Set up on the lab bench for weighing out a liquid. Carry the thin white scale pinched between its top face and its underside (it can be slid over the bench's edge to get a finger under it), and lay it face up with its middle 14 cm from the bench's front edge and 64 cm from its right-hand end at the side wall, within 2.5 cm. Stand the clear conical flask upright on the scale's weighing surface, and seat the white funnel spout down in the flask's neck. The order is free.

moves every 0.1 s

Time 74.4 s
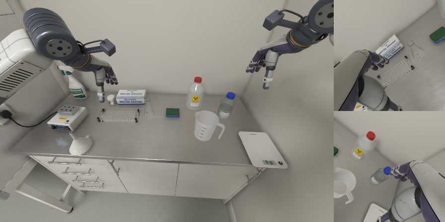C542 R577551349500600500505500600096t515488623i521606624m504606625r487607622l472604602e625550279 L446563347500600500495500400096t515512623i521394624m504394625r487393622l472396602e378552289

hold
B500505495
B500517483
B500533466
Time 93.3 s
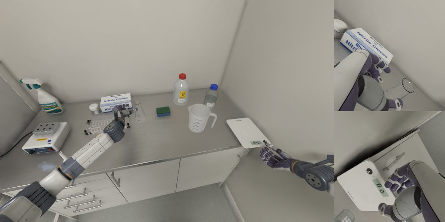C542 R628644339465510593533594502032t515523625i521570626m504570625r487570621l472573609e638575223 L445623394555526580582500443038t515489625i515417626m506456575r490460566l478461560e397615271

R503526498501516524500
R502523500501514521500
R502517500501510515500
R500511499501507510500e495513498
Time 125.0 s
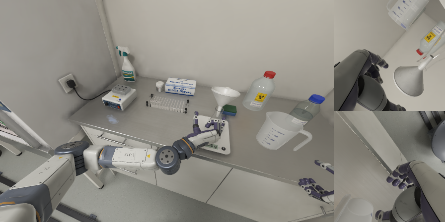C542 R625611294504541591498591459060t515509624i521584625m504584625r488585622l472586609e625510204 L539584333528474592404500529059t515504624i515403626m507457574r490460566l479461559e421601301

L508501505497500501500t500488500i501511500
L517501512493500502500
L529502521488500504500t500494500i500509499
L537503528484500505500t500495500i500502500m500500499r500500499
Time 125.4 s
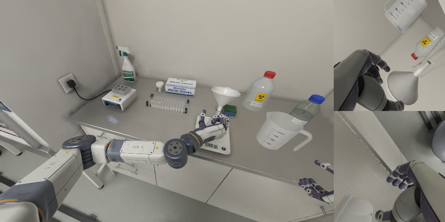C542 R625611294504541591498591459060t515509624i521584625m504584625r488585622l472586609e625510204 L547585339529486595404500529044t515494624i515414625m507457574r490460566l479461559e427598305

L535502533486500505500t500499500m499500500r500499500
L527501535491500503500t500494500i500504500m500500499r500500499l500500499e525476516
L517501533495501501500m500500497r500500497l500500498
L511500530498501500500l500500497
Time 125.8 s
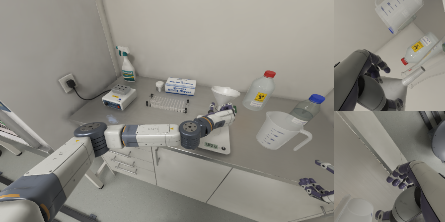C542 R625611294504541591498591459060t515509624i521584625m504584625r488585622l472586609e625510204 L557586353530498596404500530037t515489624i515417625m506457572r490460564l479461558e438589312

L506500522t500502500i500498500m500500501r500500501l500500501
L505500515m500500503
Ll500500502
L501499502l500500501
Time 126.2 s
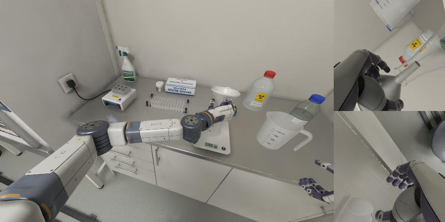C542 R625611294504541591498591459060t515509624i521584625m504584625r488585622l472586609e625510204 L559586358530498595405500530041t515491624i515415625m506457574r490460566l478461559e440587312

hold
Lt500495500i500505500
hold
Li500505500
Lt500496500i500505500
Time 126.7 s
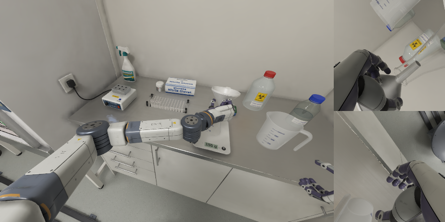C542 R625611294504541591498591459060t515509624i521584625m504584625r488585622l472586609e625510204 L559586358530498595405500530034t515487624i515420625m506457574r490460566l478461559e440587312

Li500505500
Lt500497500i500505500
Lt500499500i500501500
Lt500496500i500503500m500500498r500500498l501500499
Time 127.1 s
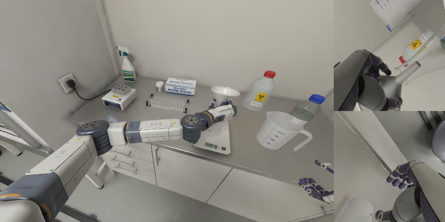C542 R625611294504541591498591459060t515509624i521584625m504584625r488585622l472586609e625510204 L559586358530498595405500530031t515486625i515423626m506457574r490460566l478461559e440587312

Lm500500497r500500497l501500497
Lt500495499i500505499m500500497
L499501499503500499500t500495499i500506499m500500497r500500497
L498502497508500498500m500500497r500499498l500499498
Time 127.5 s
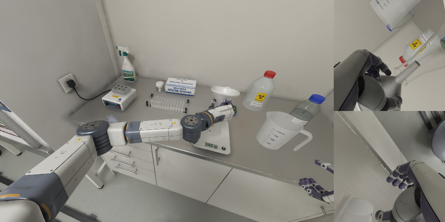C542 R625611294504541591498591459060t515509624i521584625m504584625r488585622l472586609e625510204 L559586358530497595405500530029t515484624i515424625m506457571r490460563l479461557e440588312

L497503494513500496500
L497504492517500495500t500495500
L497507493515500495500r499499499
L498509496i501504500
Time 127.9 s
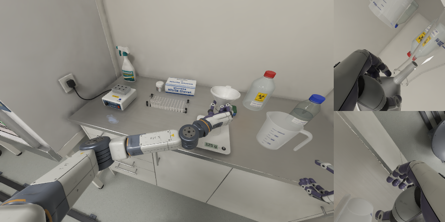C542 R625611294504541591498591459060t515509624i521584625m504584625r488585622l472586609e625510204 L558587355529477593405500530026t515482624i515426625m506457569r490459561l479460555e440602304

L499510498503500499500
L500509499
L501507499t499495499i500505499
hold
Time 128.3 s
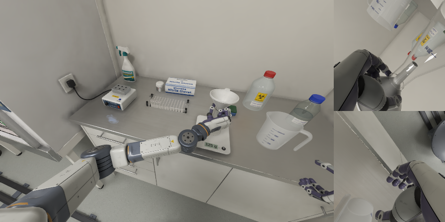C542 R625611294504541591498591459060t515509624i521584625m504584625r488585622l472586609e625510204 L558590355529474592405500530026t515482624i515426625m506457569r490459561l479460555e440607301

L500501500
hold
hold
hold
L501501501e500498501
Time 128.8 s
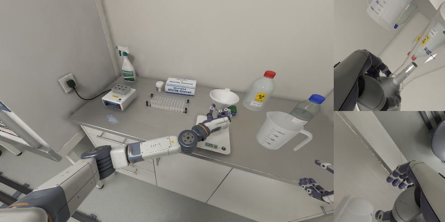C542 R625611294504541591498591459060t515509624i521584625m504584625r488585622l472586609e625510204 L558590355529474592405500530025t515482624i515427625m506457569r490459561l479460555e440607301

L501502502e501499501
L501502501e501500500
Lt500497500i500503500e501501499
Lt501500500i500500501
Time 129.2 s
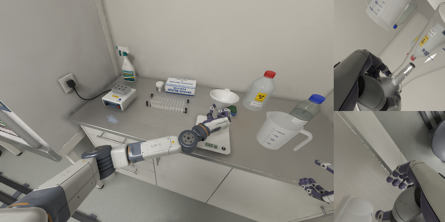C542 R625611294504541591498591459060t515509624i521584625m504584625r488585622l472586609e625510204 L558591355529474592405500530023t515480624i515428625m506457569r490459561l479460555e441607301

Lt500502500i500498500
L500500500t500505500i500496500
Lt500506500i500494500
Lt500514500i500484500m500500503r500500502l500500502
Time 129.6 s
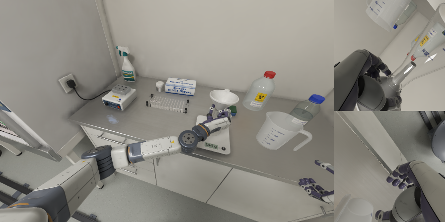C542 R625611294504541591498591459060t515509624i521584625m504584625r488585622l472586609e625510204 L558591355529474592405500530028t515484624i515425625m506457569r490459561l479460555e441607301

Lm500500504r500501503l500501503
Lm500500504r500502503
Lm500500503r500501503l501501502
hold
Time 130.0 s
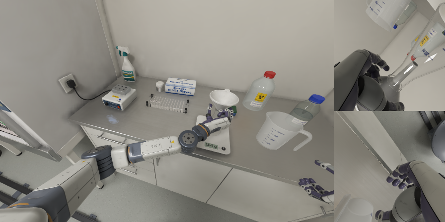C542 R625611294504541591498591459060t515509624i521584625m504584625r488585622l472586609e625510204 L558591355529474592405500530048t515496624i515410625m506457573r490460564l478461558e441607301

Ll500500501
Lr500500501l500500501
hold
L498500495
L496500488
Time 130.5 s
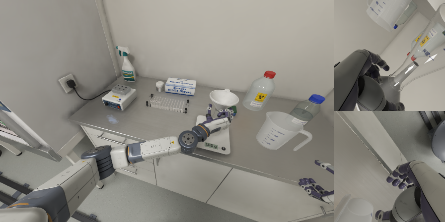C542 R625611294504541591498591459060t515509624i521584625m504584625r488585622l472586609e625510204 L557591354529474592405500530048t515497624i515410625m506457574r490460566l478461560e440607300

L492500477
L488499469
L480495465
L472489466e472497498
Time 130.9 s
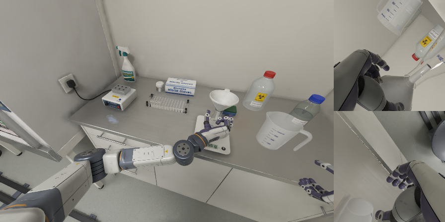C542 R625611294504541591498591459060t515509624i521584625m504584625r488585622l472586609e625510204 L553590343529474592405500530048t515497624i515410625m506457574r490460566l478461560e434608299

L465484472e465491500
L462481478e464489500
L468483484e469490499
L478488490e480493499
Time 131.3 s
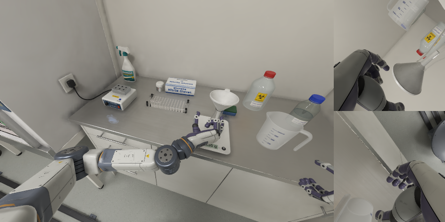C542 R625611294504541591498591459060t515509624i521584625m504584625r488585622l472586609e625510204 L538583333529474592405500530048t515497624i515410625m506457574r490460566l478461560e421604299

L490494496
hold
hold
L500500500
hold
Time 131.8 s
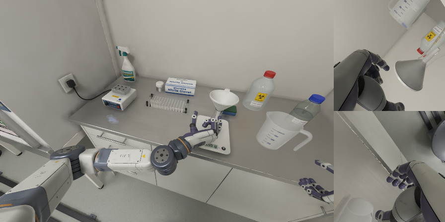C542 R625611294504541591498591459060t515509624i521584625m504584625r488585622l472586609e625510204 L537582332529474592405500530048t515497624i515410625m506457574r490460566l478461560e418603298

hold
hold
hold
hold
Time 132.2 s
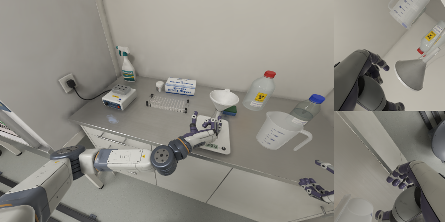C542 R625611294504541591498591459060t515509624i521584625m504584625r488585622l472586609e625510204 L536582332529474592405500530048t515497624i515410625m506457574r490460566l478461560e418603298

hold
hold
hold
hold
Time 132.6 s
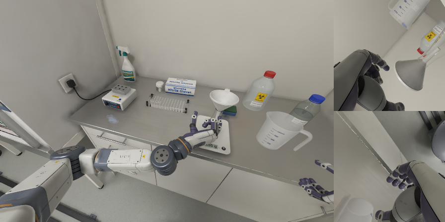C542 R625611294504541591498591459060t515509624i521584625m504584625r488585622l472586609e625510204 L536582332529474592405500530048t515497624i515410625m506457574r490460566l478461560e418604298

done
